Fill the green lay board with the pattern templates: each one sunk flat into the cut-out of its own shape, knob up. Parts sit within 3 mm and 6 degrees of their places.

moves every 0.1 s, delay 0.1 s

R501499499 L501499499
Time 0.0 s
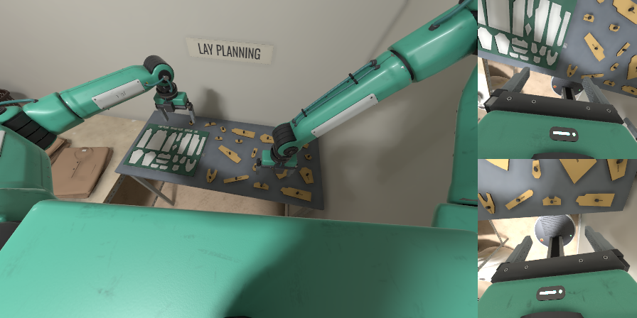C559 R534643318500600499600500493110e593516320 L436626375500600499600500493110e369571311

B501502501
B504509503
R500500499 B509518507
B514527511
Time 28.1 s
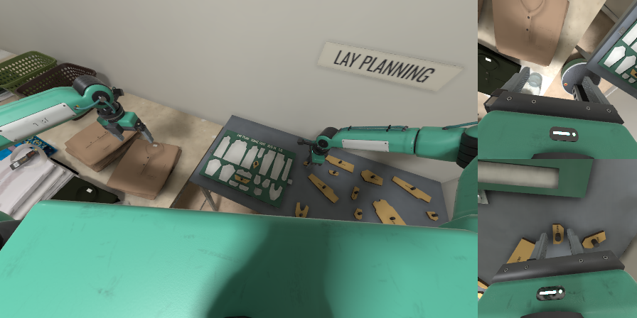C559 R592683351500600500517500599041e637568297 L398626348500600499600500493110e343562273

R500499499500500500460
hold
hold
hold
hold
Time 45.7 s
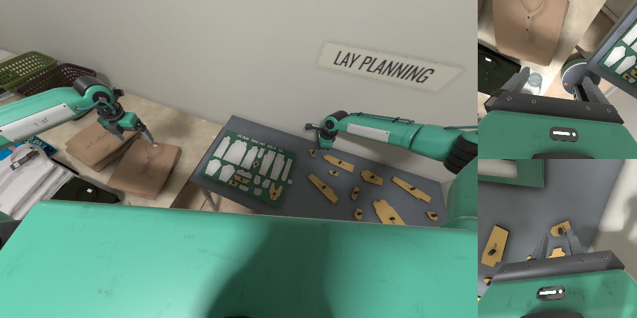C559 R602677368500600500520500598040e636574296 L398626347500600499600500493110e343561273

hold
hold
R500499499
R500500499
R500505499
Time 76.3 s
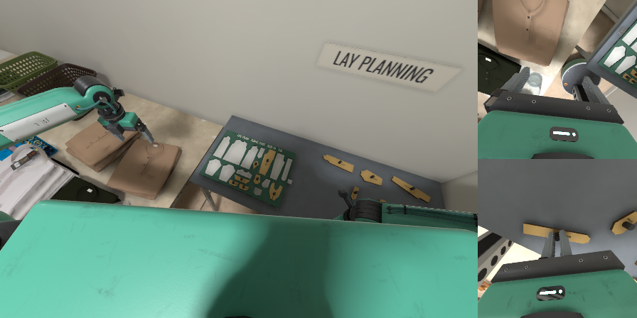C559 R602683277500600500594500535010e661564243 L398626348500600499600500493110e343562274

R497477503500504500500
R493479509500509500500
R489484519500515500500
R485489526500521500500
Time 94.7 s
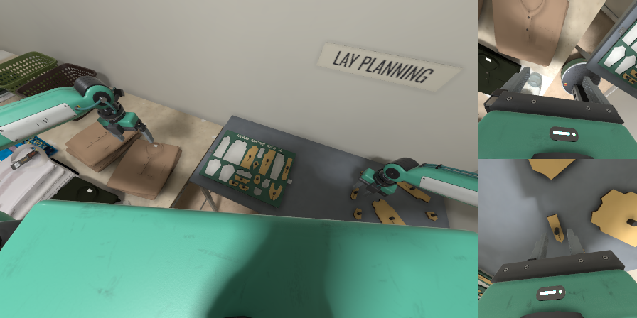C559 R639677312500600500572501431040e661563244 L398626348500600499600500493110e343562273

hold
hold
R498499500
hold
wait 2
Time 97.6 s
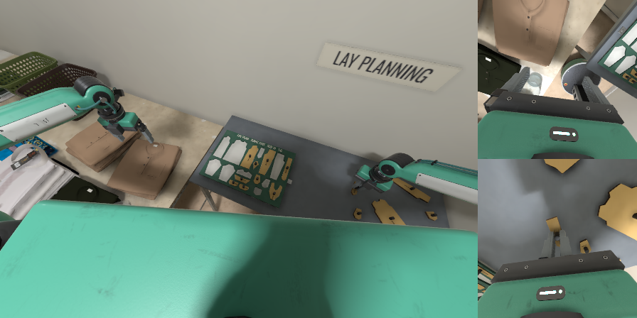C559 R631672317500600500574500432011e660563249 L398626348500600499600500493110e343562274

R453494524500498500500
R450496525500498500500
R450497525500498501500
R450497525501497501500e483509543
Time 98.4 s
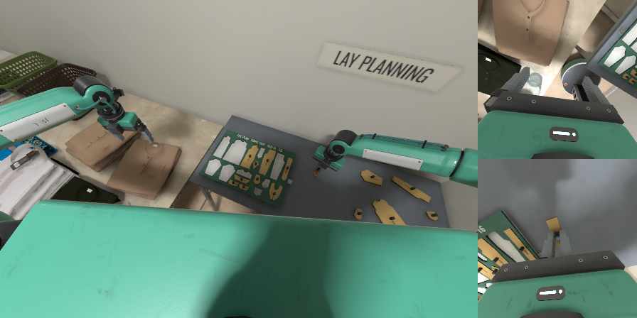C559 R589669339500600500578500437011e646573283 L398626348500600499600500493110e343562273

R452500524500497500500e469508541
R451500525500498501500
R451500525501498500500
R451501525501498500500
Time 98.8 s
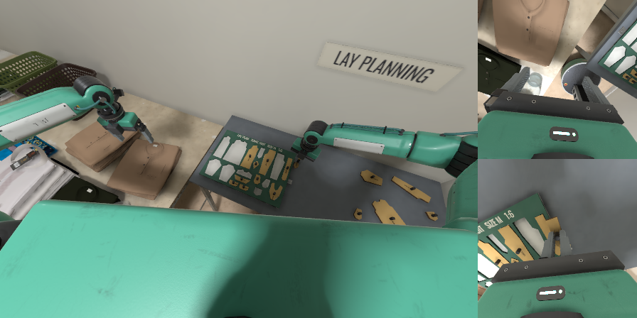C559 R568670350500600500580500440011e632577300 L398626348500600499600500493110e343561273

R451501525501497500500e458509534
R451502525500497500500e456508532
R452502525e454509529
R457505521501498501500e458509523
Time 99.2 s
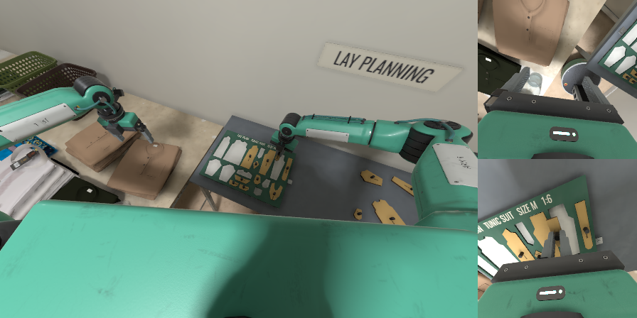C559 R546671362501600500583499444011e613581313 L398626347500600499600500493110e343561273

R464508518501498501500
R476512512
R485513507501499500500
R493511504
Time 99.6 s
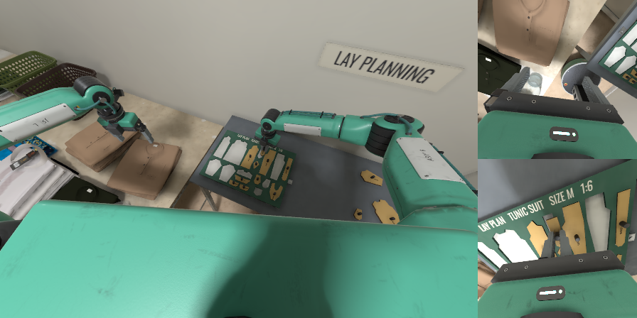C559 R532676369501600501584500446011e601585318 L398626347500600499600500493110e344561273

R499509501
R501505499
hold
hold
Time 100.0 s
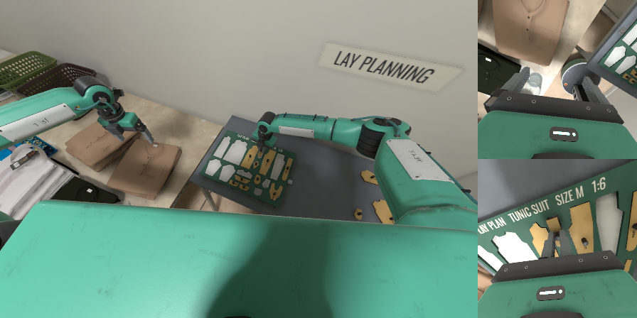C559 R531679370501600501584500446011e599587319 L398626347500600499600500493110e343561273

hold
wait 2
R503499498
hold
hold
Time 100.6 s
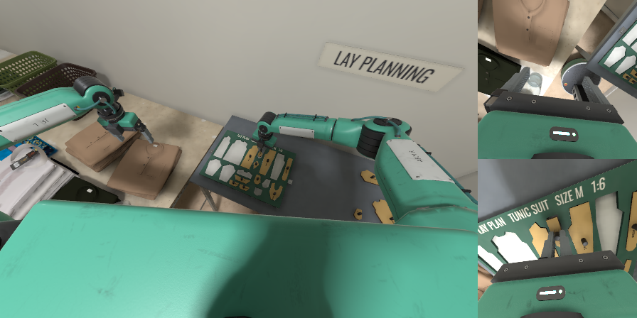C559 R532679370501600501584500446011e600587318 L398626347500600499600500493110e344561273

hold
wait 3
R501501499
R501503499
R500504499
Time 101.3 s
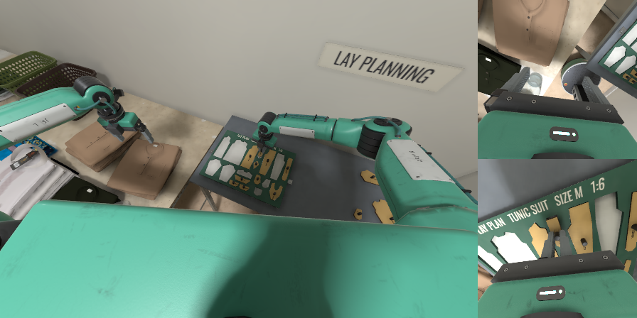C559 R532680370501600501584500446011e600587318 L398626347500600499600500493110e344561273

R500504499
R501504499
R501504499
hold
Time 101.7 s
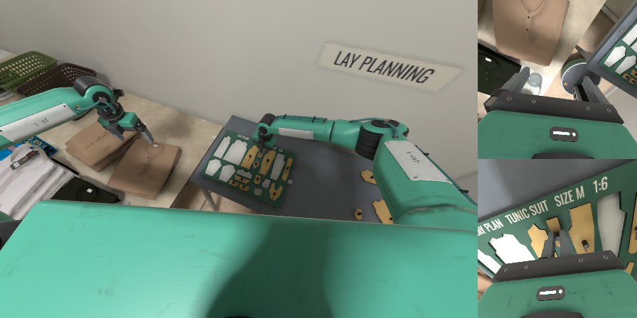C559 R532682370501600501584500446011e599589318 L398626347500600499600500493110e344561273

hold
hold
hold
R501500498
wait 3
R500500499500500500517
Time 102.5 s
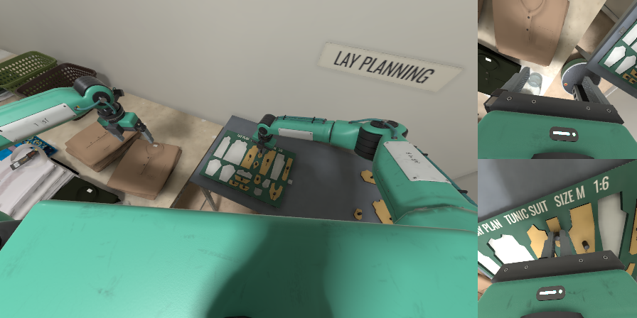C559 R532682370501600501584500446011e599589318 L398626347500600499600500493110e344561273

hold
hold
R501499499
hold
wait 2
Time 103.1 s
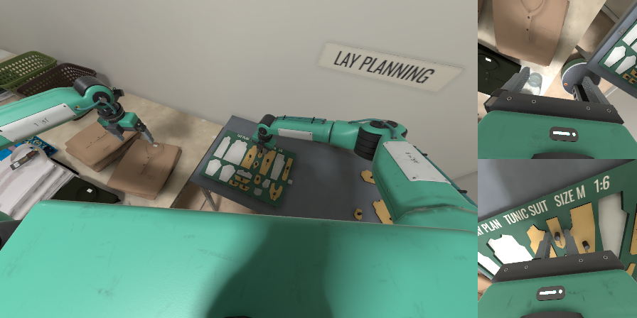C559 R531682369501600501584500446028e599589318 L398626347500600499600500493110e344561273

R501491499
R502482498
R506480495
R513484490e514490498
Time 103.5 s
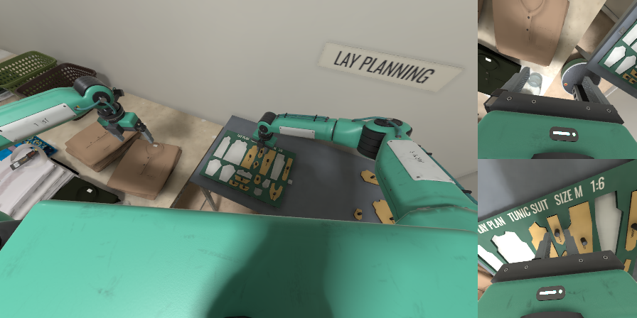C559 R533676368501600501584500446028e602586318 L398626347500600499600500493110e344561273

R521489483e523489493
R529493476500500500503
R537495471
R542496467
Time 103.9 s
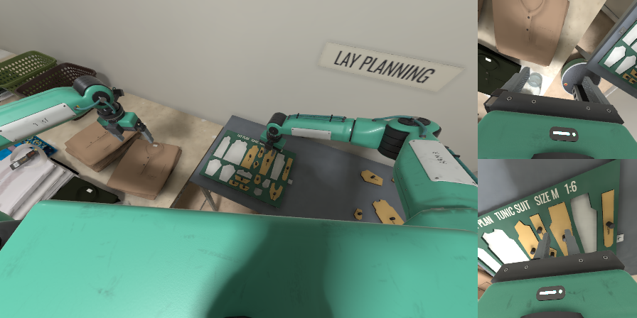C559 R544673359501600502584500446031e615582312 L398626347500600499600500493110e344561273

R544497465
R544497465e538490471
R543498465e536488470
R543498466499500500503
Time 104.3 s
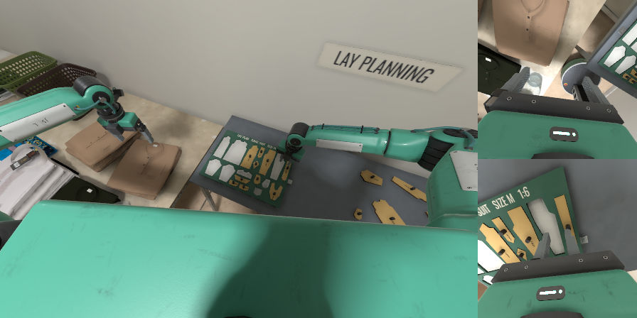C559 R565672343501600501584500446031e633578299 L398626348500600499600500493110e343561273

R544499465
R543499466
R543499465
R543500465e527487459
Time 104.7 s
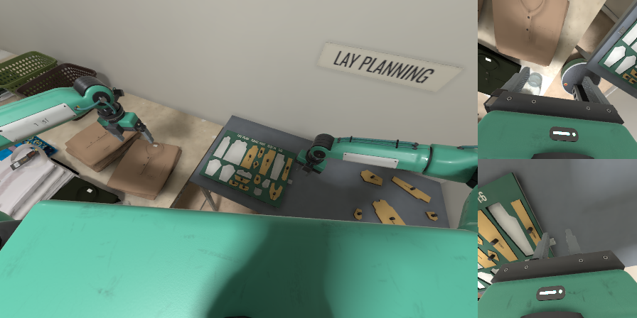C559 R583672328500600501584500446034e647574281 L398626348500600499600500493110e343562273

R543501465e524486459
R543500465500500500503e522486456
R543501465e519488454
R543501466e516486455
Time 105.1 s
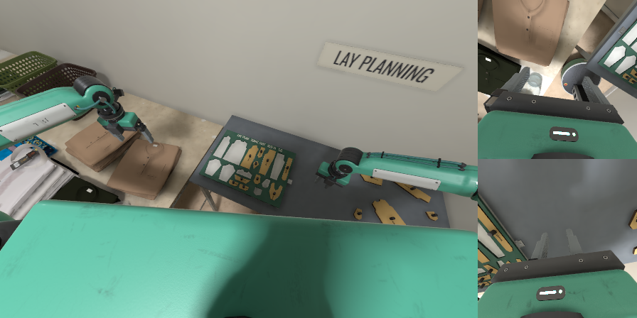C559 R599672315500600501584500446037e657568261 L398626348500600499600500493110e343562273

R543502465
R543502466
R543503465499499500500
R542504466499499500503
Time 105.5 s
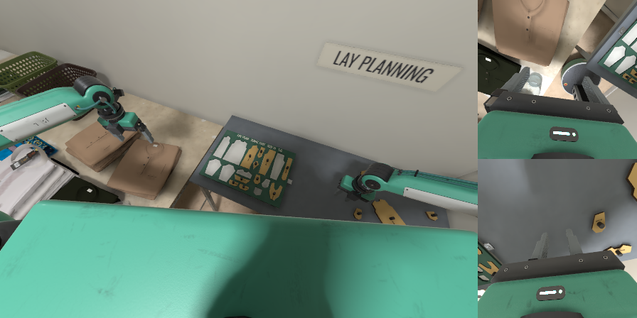C559 R618673300500600500584500446037e662561241 L398626348500600499600500493110e343562273

R538505469
R532505474
R523506481
R514506488
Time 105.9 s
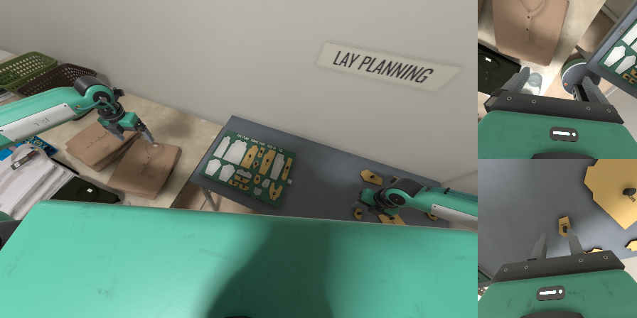C559 R631676290500600500585500447040e662557230 L398626348500600499600500493110e343562274

R507503494
hold
hold
hold
hold
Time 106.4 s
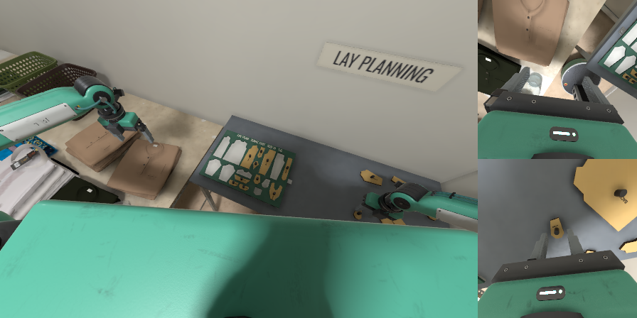C559 R633677288500600500585500447040e662557229 L398626348500600499600500493110e343562274

hold
R498499500
hold
hold
hold
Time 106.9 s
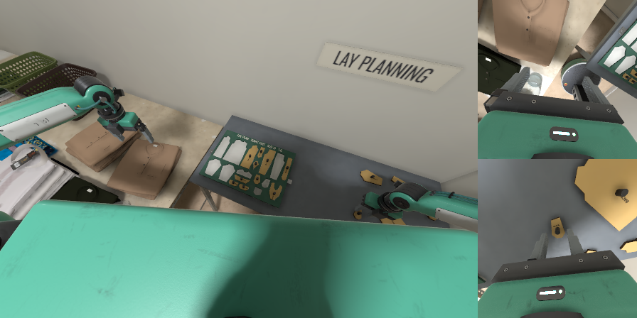C559 R633677288500600500585500447040e662557229 L398626348500600499600500493110e343562274

R499505499
R498511499
R498512499
R500511499
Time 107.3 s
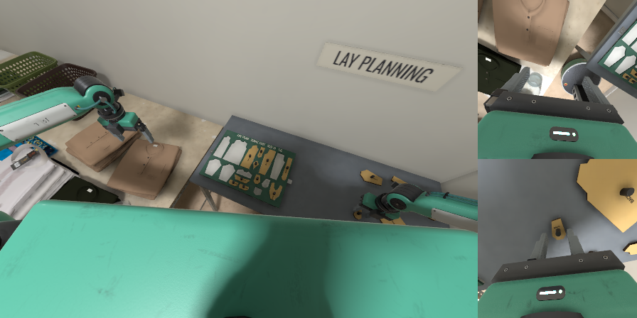C559 R632681288500600500585500447040e662558232 L398626348500600499600500493110e343562274

R500508499
R500505499
hold
hold
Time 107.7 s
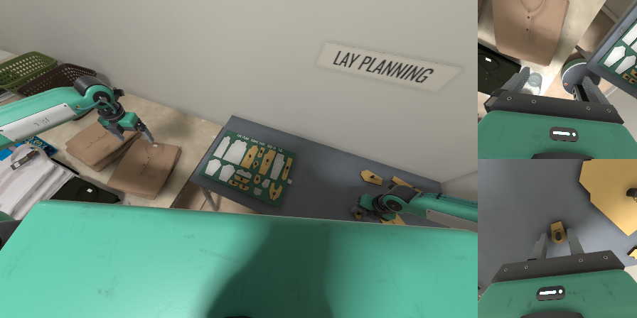C559 R633683288500600500585500447040e662560233 L398626348500600499600500493110e343562274

R500499499500500500460
hold
hold
hold
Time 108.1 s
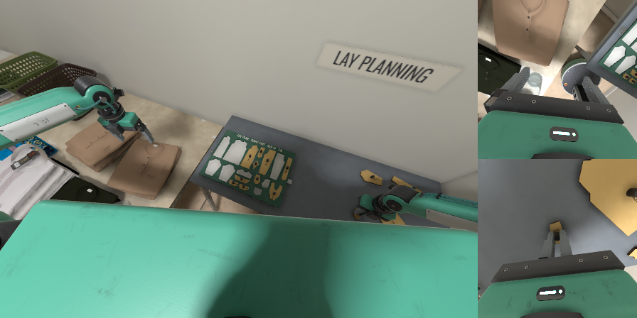C559 R633683288500600500585500447011e662559233 L398626348500600499600500493110e343562274

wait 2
R499489499
R498479499
R493476501
R486478504
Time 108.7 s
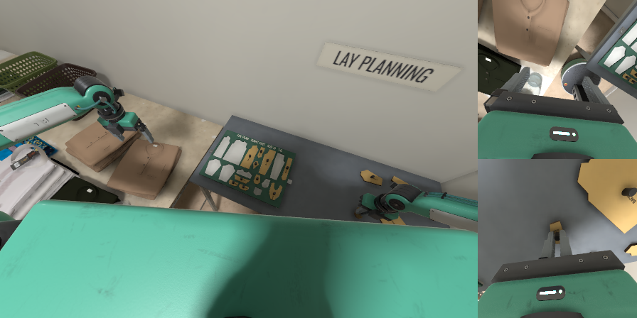C559 R632677288500600500584500447011e662557229 L398626348500600499600500493110e343562274

R476483508500501500500
R467488512
R458493515
R451495517e497514539
